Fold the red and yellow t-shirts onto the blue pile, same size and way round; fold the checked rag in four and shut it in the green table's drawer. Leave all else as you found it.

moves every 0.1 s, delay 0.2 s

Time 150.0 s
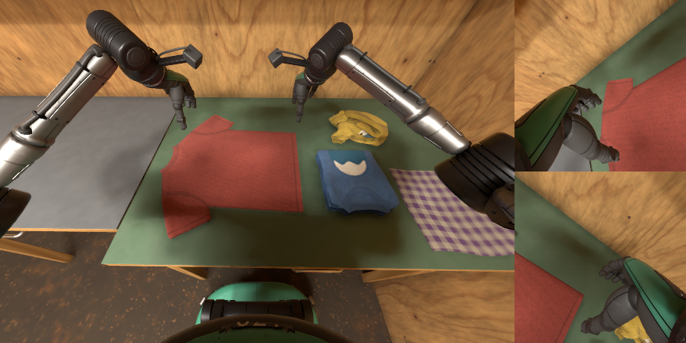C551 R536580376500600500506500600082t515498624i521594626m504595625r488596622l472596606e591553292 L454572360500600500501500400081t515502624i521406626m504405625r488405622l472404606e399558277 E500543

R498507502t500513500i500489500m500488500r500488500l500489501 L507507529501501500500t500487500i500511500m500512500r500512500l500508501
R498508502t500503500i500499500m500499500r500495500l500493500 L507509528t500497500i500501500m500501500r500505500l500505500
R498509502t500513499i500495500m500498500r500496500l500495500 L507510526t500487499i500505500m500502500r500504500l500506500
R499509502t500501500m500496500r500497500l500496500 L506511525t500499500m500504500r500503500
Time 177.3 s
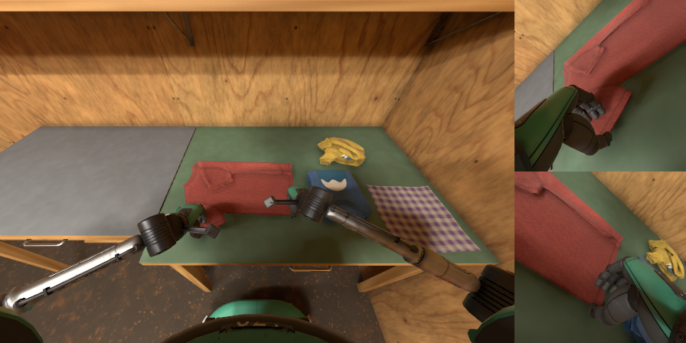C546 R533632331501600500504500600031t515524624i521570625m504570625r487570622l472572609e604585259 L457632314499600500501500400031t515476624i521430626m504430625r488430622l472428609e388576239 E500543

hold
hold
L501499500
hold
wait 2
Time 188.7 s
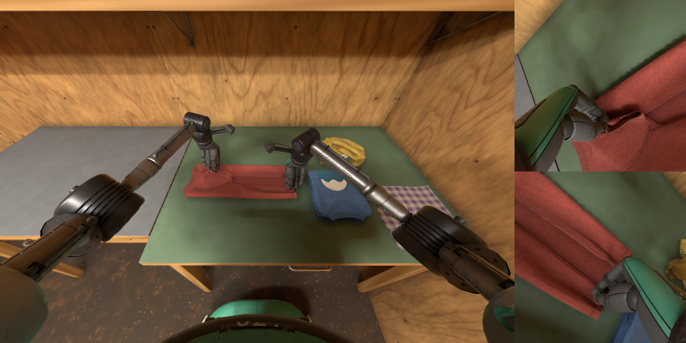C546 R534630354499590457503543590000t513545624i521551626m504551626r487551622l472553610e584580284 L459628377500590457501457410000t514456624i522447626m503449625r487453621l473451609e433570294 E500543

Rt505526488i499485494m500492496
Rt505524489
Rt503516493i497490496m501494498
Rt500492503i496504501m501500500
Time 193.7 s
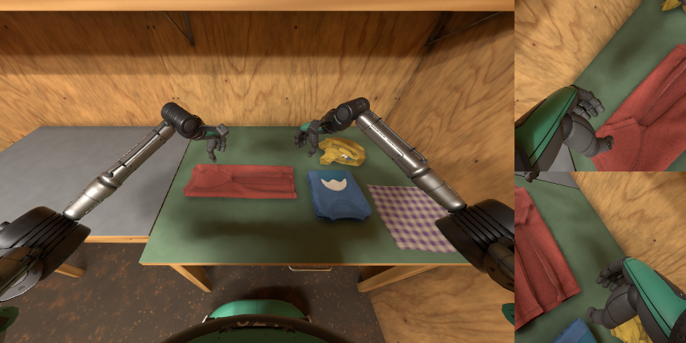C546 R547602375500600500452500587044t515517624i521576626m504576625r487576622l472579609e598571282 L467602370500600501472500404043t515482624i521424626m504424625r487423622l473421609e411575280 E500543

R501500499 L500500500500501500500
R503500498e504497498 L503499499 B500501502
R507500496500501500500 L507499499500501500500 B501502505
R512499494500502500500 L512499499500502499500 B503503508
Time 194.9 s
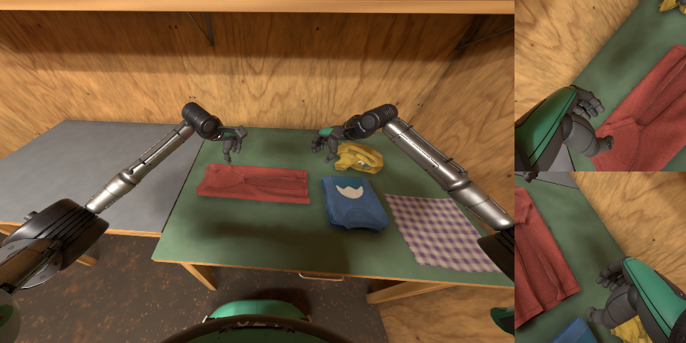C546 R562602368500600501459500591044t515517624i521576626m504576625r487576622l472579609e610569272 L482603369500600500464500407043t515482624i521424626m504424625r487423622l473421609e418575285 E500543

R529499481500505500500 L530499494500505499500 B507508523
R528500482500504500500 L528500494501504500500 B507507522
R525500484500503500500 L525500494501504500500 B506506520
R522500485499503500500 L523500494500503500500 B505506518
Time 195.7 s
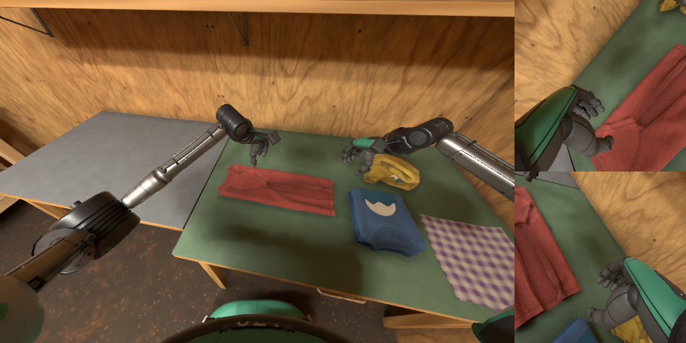C546 R584603354500600500469500595044t515517624i521576626m504576625r487576622l472579609e624560253 L505603364500600500453500412043t515482624i521424626m504424625r487423622l473421609e430576289 E500543

L503500499
hold
hold
hold
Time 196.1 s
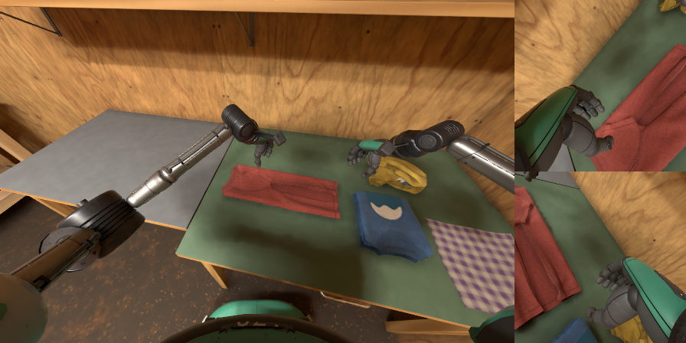C546 R587603352500600500471500596044t515517624i521576626m504576625r487576622l472579609e626557250 L508603364500600500451500413043t515482624i521424626m504424625r487423622l473421609e432576290 E500543

hold
R500502500 L500502500
R500508500e499511500 L500508500e505515498
R500518500e499522501 L500518500e509530497
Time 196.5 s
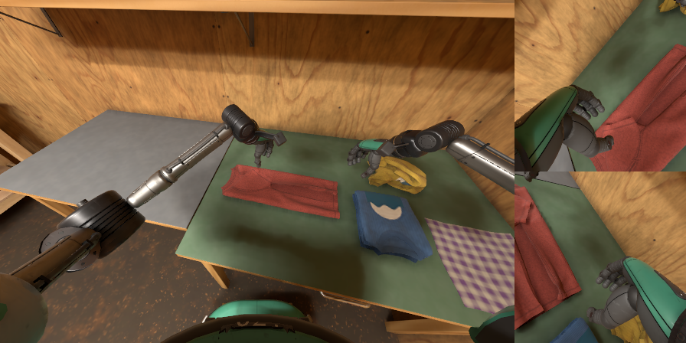C546 R587603352500600500471500596044t515517624i521576626m504576625r487576622l472579609e626557251 L508603364500600500451500413043t515482624i521424626m504424625r487423622l473421609e432576290 E500543

R500525500499500500500e500528501 L500526500499500500500e510539497
R500524501e501526501 L500524501e509538498
R500520500e502523500 L500520500e508535499
R500513499e502519500 L500513499e508529499
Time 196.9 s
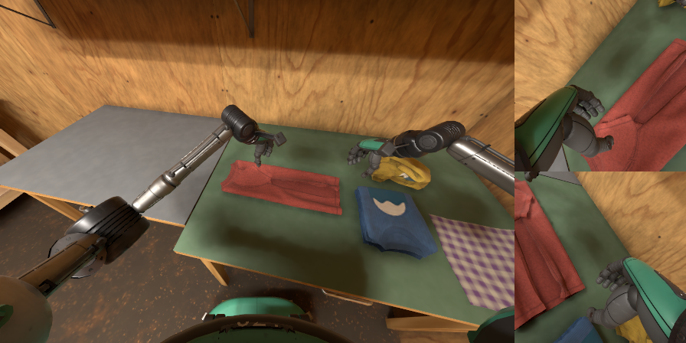C547 R587604350500600500471500596044t515517624i521576626m504576625r487576622l472579609e625558249 L508604362500600500452500413043t515482624i521424626m504424625r487423622l473421609e435580287 E500543

R500503499501500500500e501510499 L500502499501500500500e507516499
L500497500e505505499
hold
hold
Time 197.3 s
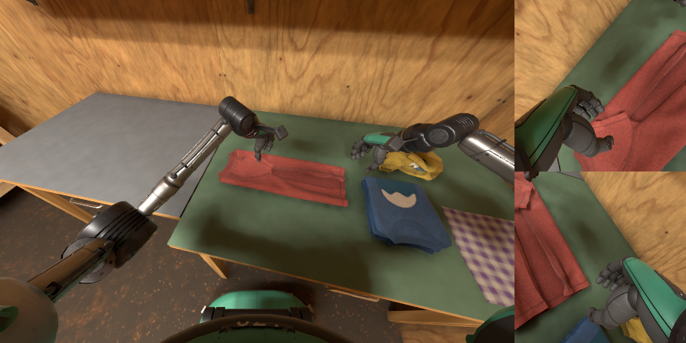C549 R587601346500600500471500596044t515517624i521576626m504576625r487576622l472579609e626557245 L508601358500600500452500413043t515482624i521424626m504424625r487423622l473421609e438584283 E500543

hold
R500500502500499500500 L506501495500502500500e497496502
R500500504500498500500 L513500490500504500500e495494504
R500500505500496500500 L520500484500506500500e499496503
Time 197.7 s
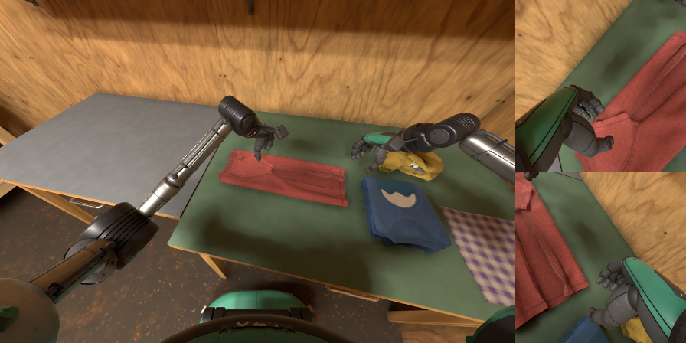C548 R587601347500600500471500596044t515517624i521576626m504576625r487576622l472579609e626558245 L508601358500600500452500412043t515482624i521424626m504424625r487423622l473421609e438584283 E500543

R500501506500495500500 L524501481500507500500e501496504
R499500508500495500500 L529501478500508500500e502494506
R498501509500495500500 L530501477500509500500
R497502508500494500500 L532501477500510500500
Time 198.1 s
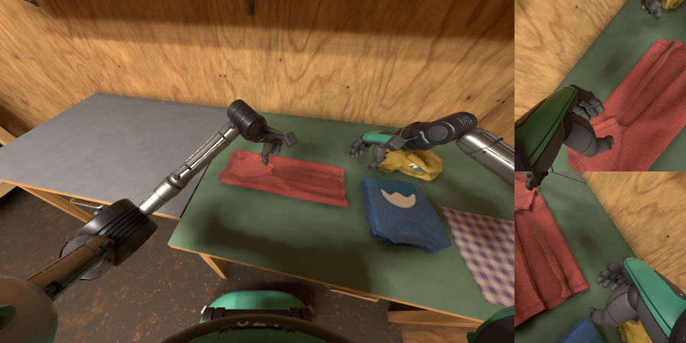C548 R587601349500600500466500594044t515517624i521576626m504576625r487576622l472579609e625560247 L515601353500600500445500416043t515482624i521424626m504424625r487423622l473421609e438582284 E500543

R497502507500494500500 L533502478500510500500
R496502506500494500500 L533502479500509500500
R495502506500494500500 L533503480500509500500
R495503505500494500500 L533503481500509499500
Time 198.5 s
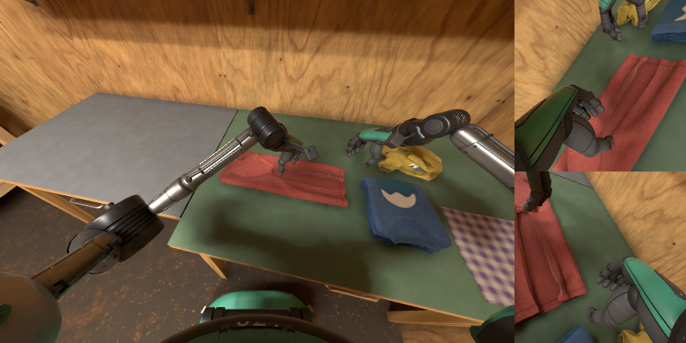C548 R586602352500600500459500591044t515517624i521576626m504576625r487576622l472579609e623563251 L528602344499600501434500425043t515482624i521424626m504424625r487423622l473421609e442581286 E500543

R495503505500494500500 L533504481499510499500
R495504503500495500500 L533504482499509500500
R494504503500496500500 L535504483500508500500e521495502
R492506502500496500500 L538505482501506500500e519487508
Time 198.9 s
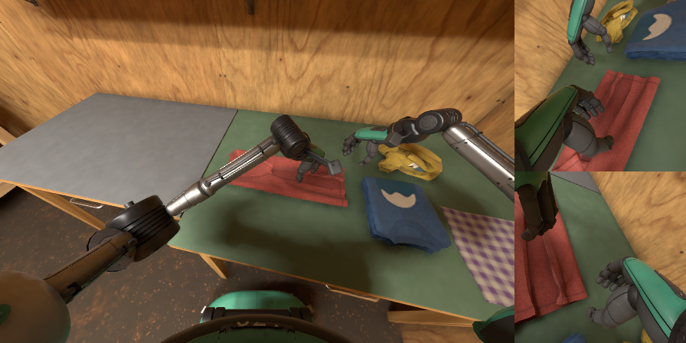C548 R584603354500600499451501587044t515517624i521576626m504576625r487576622l472579609e620565255 L542603336500600500425500434043t515482624i521424626m504424625r487423622l473421609e450581286 E500543

R490508502 L539508482500505499500e517480513
R490511502501498500500 L537512484500505499500e517478513
R491514502501498500500 L533515486500505499500e518480509
R494518502500498500500 L524518490500504500500e514485506
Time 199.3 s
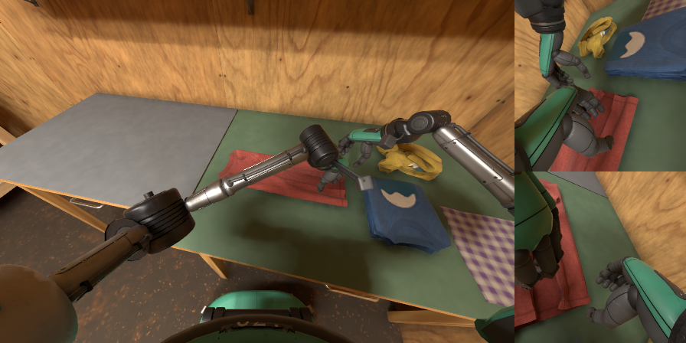C548 R581606355500600499446501584044t515517624i521576626m504576625r487576622l472579609e618567257 L557606328499600500419500442043t515482624i521424626m504424625r487423622l473421609e459576289 E500543

R498520501 L516519494e509490504
R499521500500499500500 L508521498500501499500e504494503
R499519500 L503519500e500494503
R499512499 L500511500e499496502
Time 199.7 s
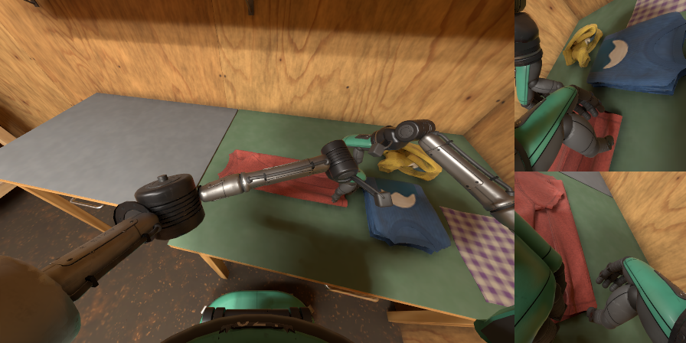C548 R578613356500600500444501583044t515517624i521576626m504576625r487576622l472579609e616570257 L568613324499600500416499446043t515482624i521424626m504424625r487423622l473421609e465570292 E500543

L500504500
L500500499
hold
hold
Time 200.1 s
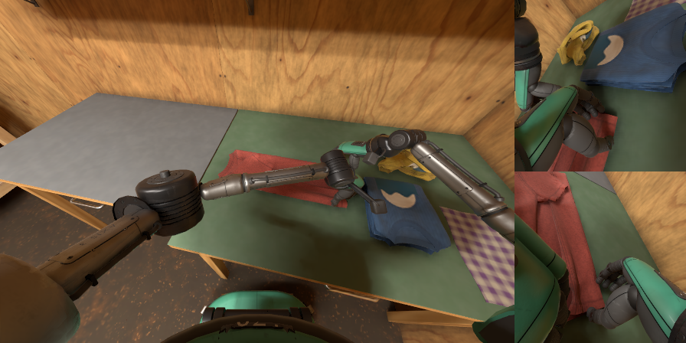C548 R578618356500600500444500583044t515517624i521576626m504576625r487576622l472579609e616571257 L569618324500600501415500447043t515482624i521424626m504424625r487423622l473421609e465568293 E500543

R500500500 L500501500
R500501500 L500502500e500495503
R500503500 L500502500e500493505
R500504500 L499503500e500493504
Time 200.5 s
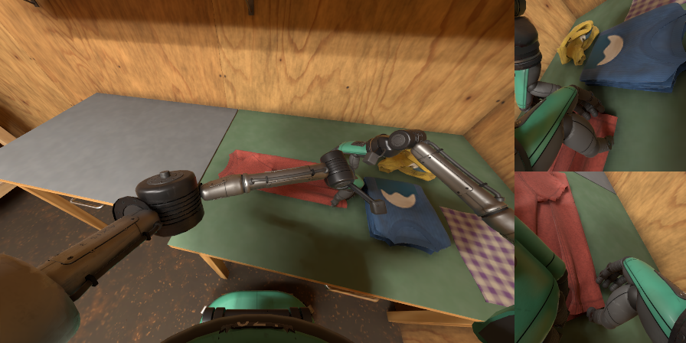C548 R578618356500600500444500583044t515517624i521576626m504576625r487576622l472579609e616571257 L569619324500600501415500447043t515482624i521424626m504424625r487423622l473421609e465569292 E500543

R500504500 L499504500e500497502
R500503500 L500504500
R500505500 L500505500m500499500
R500504500 L499506500
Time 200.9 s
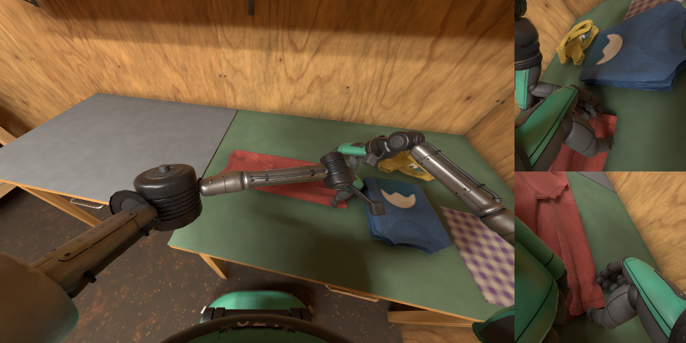C548 R578620356500600500444500583044t515517624i521576626m504576625r487576622l472579609e615572257 L569620324500600501415501447043t515482624i521424626m504424625r487423622l473421609e465566294 E500543

R500504500 L499506500
R500504500 L499506500
hold
L499506500m501499502
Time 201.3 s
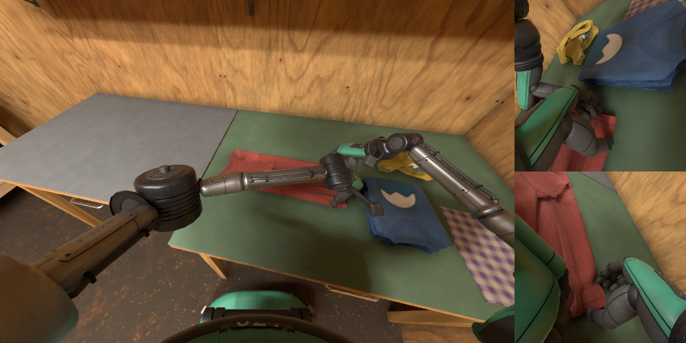C548 R578621356500600500444500583044t515517624i521576626m504576625r487576622l472579609e615572257 L570620325501600502415501447043t515482624i521424626m504424624r487423622l473421609e465566294 E500543

hold
Lm501498502
Lm500498502
Rt501503501i500497500m500497500r500496500l500497500 Lt500497500i500503500m500501502r500503500l500503500
Rt501505500i500495500m500495500r500494500l500494500 Lt500495500i500505500m500503501r500505500l500505500
Ri500495500m500495500r500494499 Li500505500m500504501r500505500l500505500
Rt500505500i500494500m500495500r500494499l500495500 Lt500495500i500506500m500504501r500505500l499505500
Ri500494500m500495500r500494500l500495500 Lt500496500i500506500m500499501r500505500l499505500
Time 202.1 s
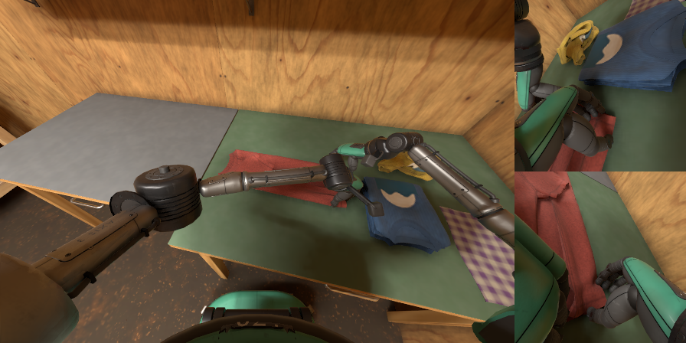C548 R578621356501600500444501583039t515518624i521573626m504573625r487572622l472575609e615572257 L570620325501600502415502447038t515480624i521428626m504425625r487427622l473425609e465566294 E500543

Rt500505500i500494500m500495500l500495500 Lt500496500i500506500r500505500l500505500
Rt500506500i500494500m500495500r500495500l500495500 Lt500495500i500506500r500505500l500505500
Ri500494500m500495500r500495500l500495500 Lt500495500i500507500r500505500l500505500
Rt500506500i500493500m500495500r500495500l500495500 Lt500495500i500508499r500505500l500505500
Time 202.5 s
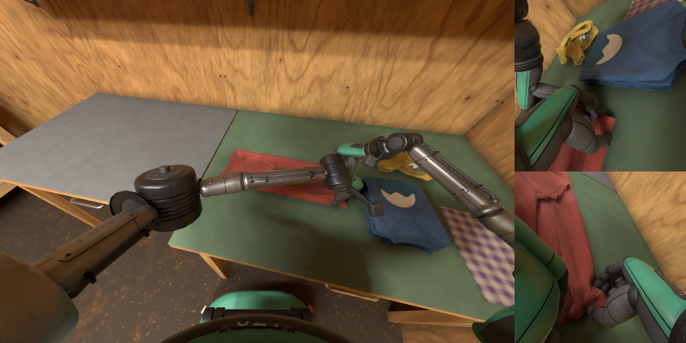C548 R578620356501600500444501583031t515520625i521566626m504567625r487565622l472568609e615572257 L570620325501600502415502447031t515476625i521433626m504427624r487433622l472431609e465566294 E500543

Rt500501500i500493500m500495500r500495500l500495500 Lt500495500r500505500l500505500
Ri500493500m500495500r500494500l500495500 Lt500495500i500503499r500505500l500505500
Ri500492499m500495499r500495500l500495500 Lt500495500r500506500l500505500
Ri500492499m500494500r500494500l500495500 Lt500495500r500506500l500505500
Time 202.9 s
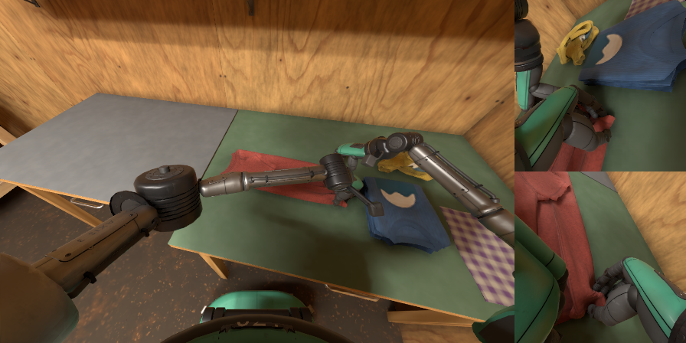C548 R578620356501600500444501583023t515522625i521559626m504560626r487559622l472562609e615572257 L570620325501600502415502447023t515470625i521437626m504427624r487439622l472437609e465566294 E500543

Ri500493499m500495500r500494500l501495500 Lt500494499r500506500l500505500
Ri500494499m500495500r500494500l501495500 Lt500494499r500506500l500505500
Ri500495499m500495500r500494500l500495500 Lr500506499l500505500
Rm500495500l500495500 Lt500496500r500507499l500505500
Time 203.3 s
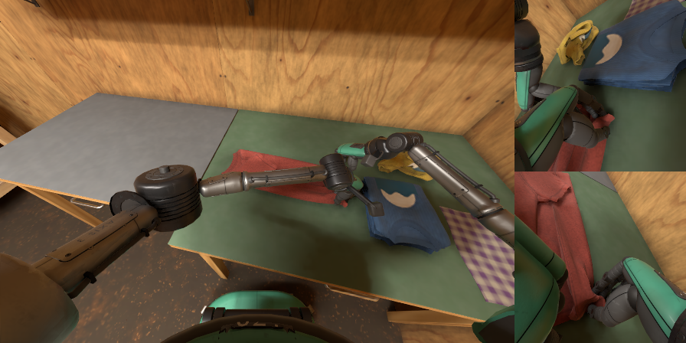C548 R578620356501600500444501583016t515522625i521551626m504554625r487552622l472556609e615572257 L570620325501600502415502447018t515465624i521436626m504427624r487446622l472444609e465566294 E500543

Rm500495500l500495500 Ll500505500
Rt501517497i499494498m500497498 Lt500496500
Rt502529492i498488494m500495496 Lt500495500
Rt504537487i498484492m501493495 Lt500495500
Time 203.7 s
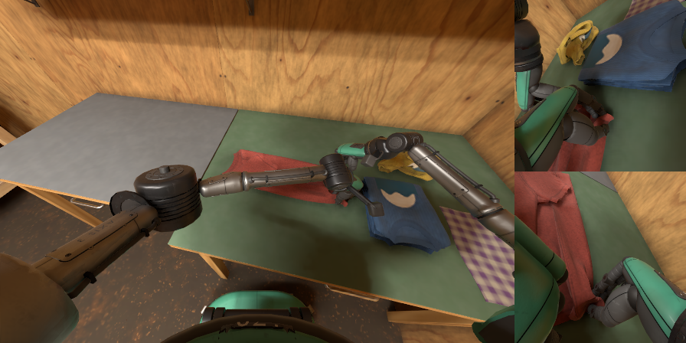C548 R578620356501600500444501583011t515522625i521548625m504548626r487547622l472550609e615572257 L570620325501600502415502447014t515462625i521437626m504428624r487452622l472450609e465566294 E500543

Rm501494497 Lt500494499
Lt500494499
Rt503531488m500493497 Lt501493498i500505499m500499501r500492500l499495500
Lt502484493i499511496m500503500r501486500l500485500
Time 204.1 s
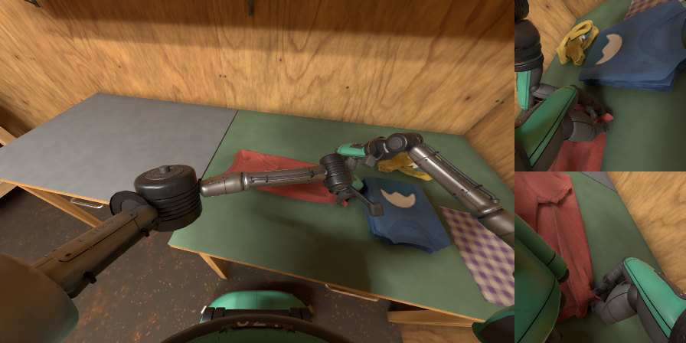C548 R578621356500600500444501583001t515531624i520547625m505547624r487547622l472548609e615572257 L570620325501600502415502447011t515458625i521436626m504427624r487452622l472451609e465566294 E500543

Rm501492496 Lt503474487i499517494m500506499
Rt504532487m501492496 Lt504472485i499519493m500507499
R500503501 L499505500t504474486
R500500501 L498502500
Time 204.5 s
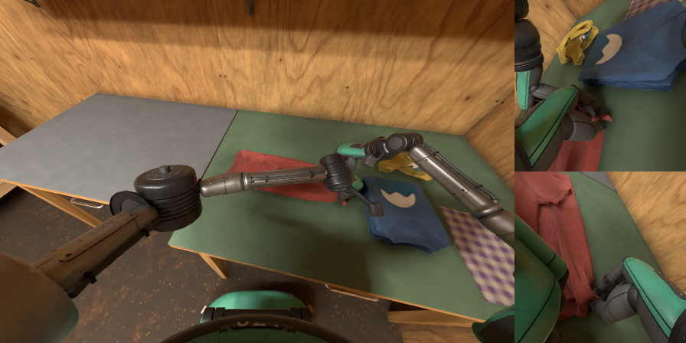C548 R578621356500600500444501583001t515531624i520547625m506547625r487547622l472548609e615572257 L570620325501600502415502447004t514452623i521437626m504430623r488440622l472438609e465566294 E500543

R500497502 L498499500
R498492502i498482491 L497494501
R497487501 L496489501499500501500
R496485500 L496486500
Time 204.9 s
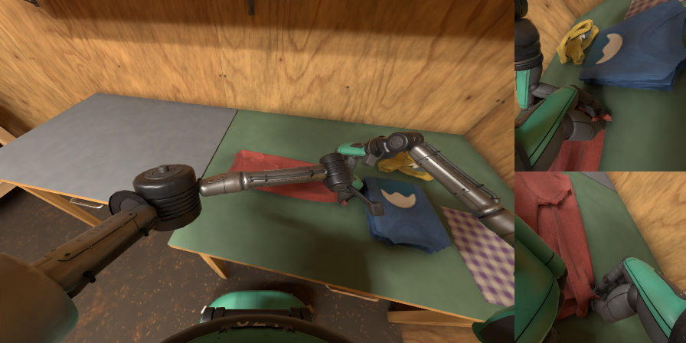C548 R578620356500600499444501583000t515532624i520548625m503546625r487547622l472548609e615572257 L569619324500600501415501447003t514452623i521436626m504431624r488439622l472436609e464566294 E500543

R495485501 L496485500e494488507
R494485502t503532487 L494485501499500499500e491484509
R493486502500500499500 L493486502e489487507
R492486502 L492486502499500498500e489493505
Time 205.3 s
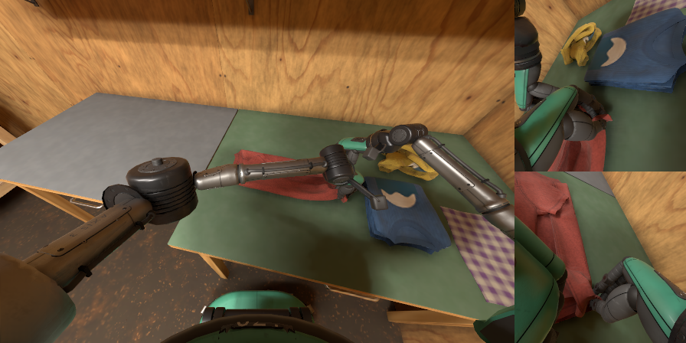C548 R576614357500600500444500583000t515532624i522548625m503546625r487547622l472548609e616571258 L567614325500600501415500447003t514452623i521436626m504431624r488438622l472436609e463563296 E500543

R491487501499500499500 L491487501
R491488502499500499500 L491488502
R492489502500500499500 L492489502500500499500
R493492502500500499500 L493492502
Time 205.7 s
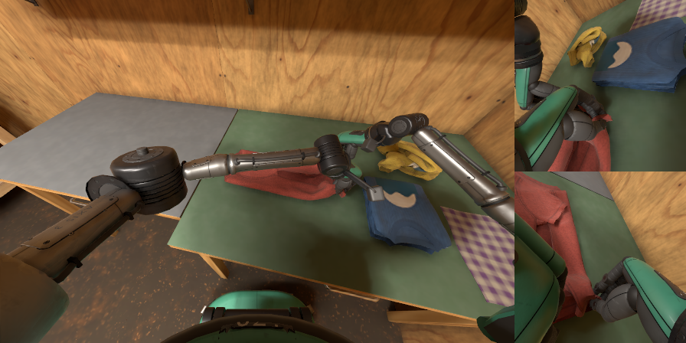C548 R573608357502600499444502583000t515532624i522548625m503546625r487547622l472548609e615570260 L564608325502600500416502446003t514452623i521436626m504431624r488438622l472436609e458560298 E500543

R495494501 L495494501
R497497500
L499499500
R500500500
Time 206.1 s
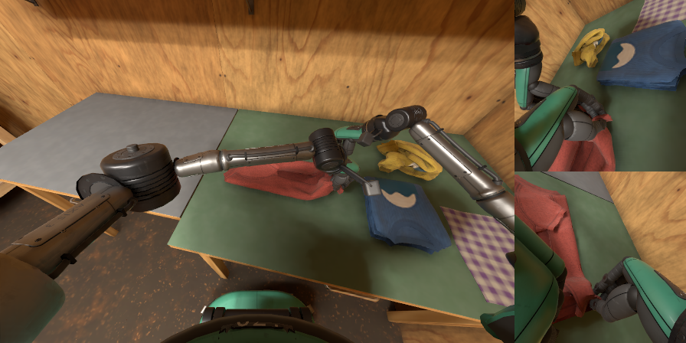C548 R571605358503600499444502583000t515532624i522548625m503546625r487547622l472548609e614570262 L561605326503600500416503446003t514452623i521436626m504431624r488438622l472436609e455559299 E500543

hold
R499498500 L499498500
R496494501500500499500 L496495500499501499500
R491490502 L492490501499500498500
R487485503500500498500 L487485503499500498500
R483481504500500498500 L483481504500500497500
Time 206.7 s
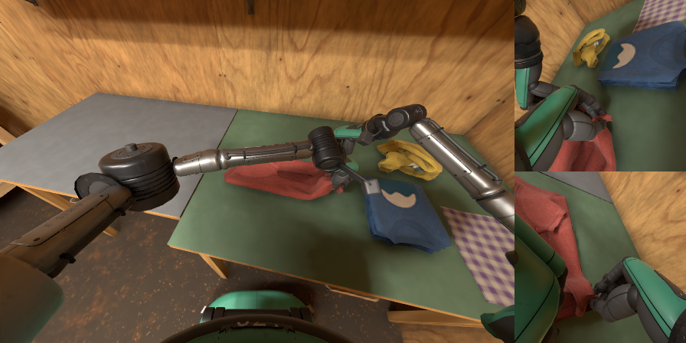C548 R570604358503600499444502583000t515532624i522548625m503546625r487547622l472548609e614569263 L561604326504600499415503447003t514452623i521436626m504431624r488438622l472436609e454558299 E500543

R481479505500500498500 L480480505500500497500
R478480506499499498500 L478480505499500497500
R478480506499500497500 L477481506499500497500
R477482506 L477483506499500497500
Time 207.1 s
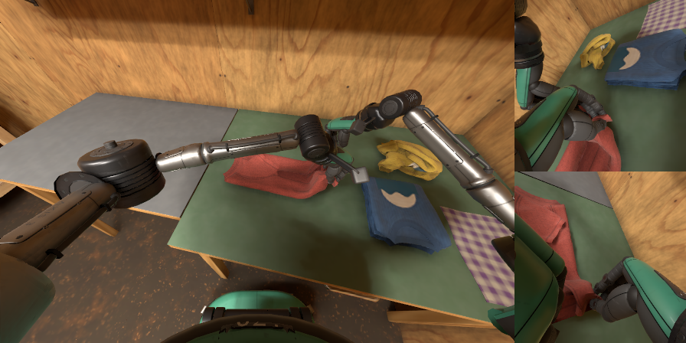C548 R563597360505600499444504583000t515532624i522548625m503546625r487547622l472548609e611569268 L554597328508600499416506446003t514452623i521436626m504431624r488438622l472436609e446557300 E500543

R477484506500500498500 L477485505499500497500e476494499
R477487506500499498500 L476487505499501498500
R476489506500500497500 L475489506499501497500
R475491506499500497500 L475491506499500497500
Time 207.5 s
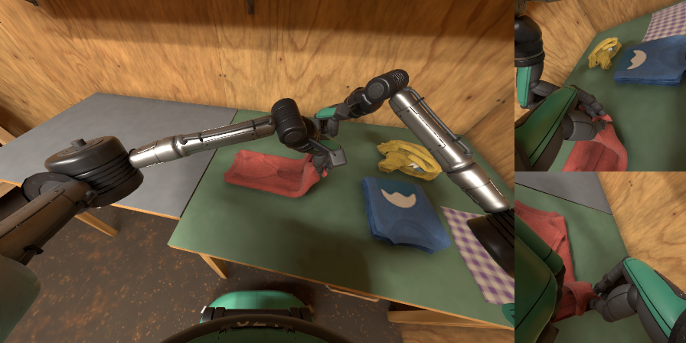C549 R554590362509600498444506583000t515532624i522548625m503546625r487547622l472548609e605568276 L545590330512599498416509446003t514452623i521436626m504431624r488438622l472436609e436555299 E500543

R473492507499500497500 L474493506499500497500
R473493507500500497500 L473493507499500497500
R472493507500500497500 L472494507498500497500
R472493507500500497500 L471494507498500497500
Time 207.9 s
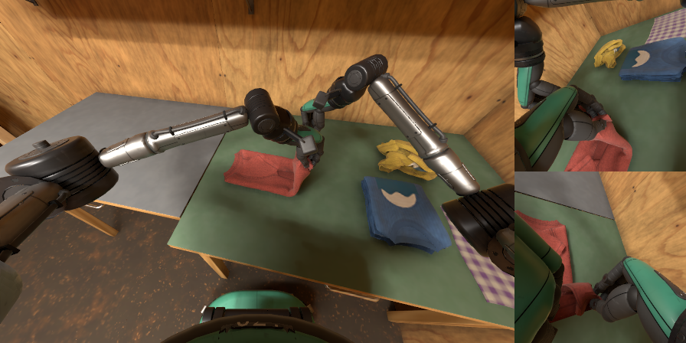C549 R544586365513599497444510583000t515532624i522548625m503546625r487547622l472548609e598566283 L535586332517599497416513447003t514452623i521436626m504431624r488438622l472436609e426555297 E500543

R471494507500500497500 L471495507499500496500
R471496507500500497500 L471496507499500496500
R472498507500500497500 L472498506499500497500e477498487
R473499507500500498500t503532486 L473499507499500497500e479497487
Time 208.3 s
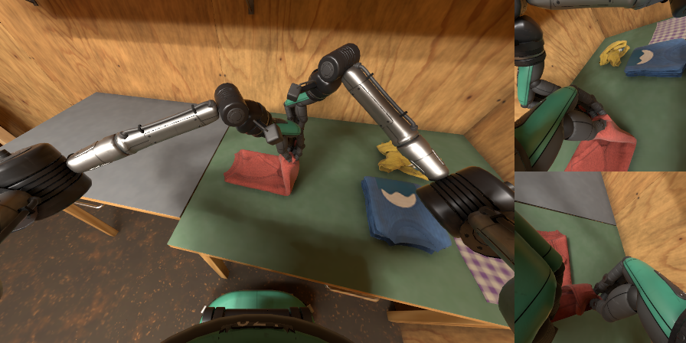C549 R533583368517599496445512583000t515532624i522548625m503546625r487547622l472548609e588564290 L523583335522598496417516446003t514452623i521436626m504431624r488438622l472436609e415555292 E500543

R473502507500500498500 L473503507499500497500
R472505507500500498500 L472506507499500497500
R472508507500500497500 L472508507499500497500
R473510507500500497500 L472510507499500496500
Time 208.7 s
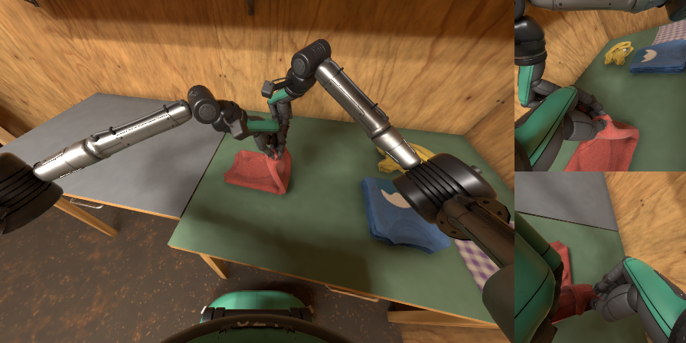C548 R521584371520598496446515583000t515532624i522548625m503546625r487547622l472548609e579562296 L512584338526596495418519446003t514452623i521436626m504431624r488438622l472436609e407555287 E500543

R473512507500500498500 L473512506499500496500
R474513507500500498500 L474514506499500497500
R475513506500500498500 L475514506499500497500
R476514506500500497500 L476514505500500497500
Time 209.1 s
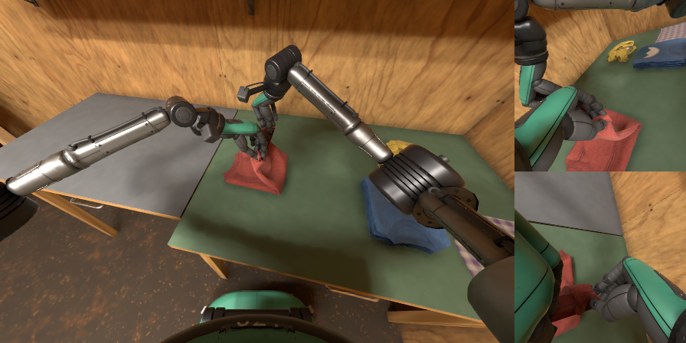C548 R510588374524597495446518582000t515532624i522548625m503546625r487547622l472548609e568560299 L501588341531595494419523445003t514451623i521436626m504431624r488438622l472436609e400557280 E500543

R478515506 L478516505500500497500
R479516506500500498500 L479517505499501497500
R480519505500500498500 L481519505499501497500
R480520505500499498500e479491501 L482520504500500498500
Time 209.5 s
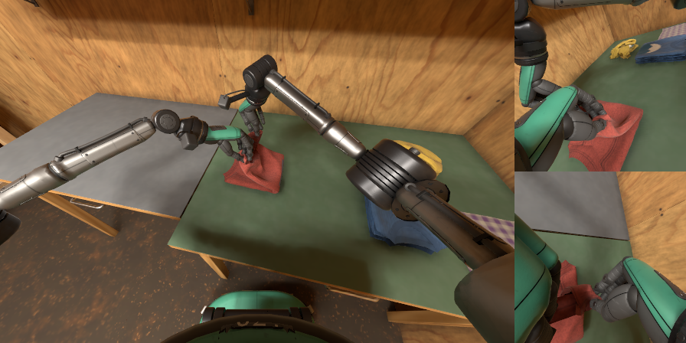C548 R500594376528596494447520582000t515532624i522548625m503546625r487547622l472548609e557558300 L491594343535593493420526445003t514451623i521436626m504431624r488438622l472436609e396560274 E500543

R483521504500500498500e481489502 L483521503500500498500
R486518504e482490501 L485519503499500498500
R489515503500500499500e484494499 L490516503
R492511502e487495499 L493511502500500499500
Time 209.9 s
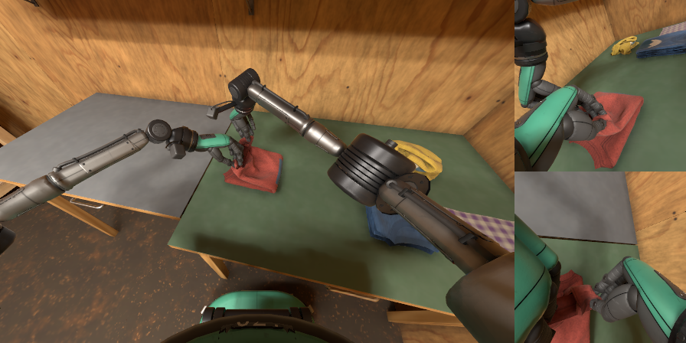C548 R493602378531595493447523582000t515532624i522548625m503546625r487547622l472548609e548555300 L483602345539592492421529446003t514451623i521436626m504431624r488438622l472436609e394563271 E500543

Re494498500 L497506500
hold
R500500500
hold
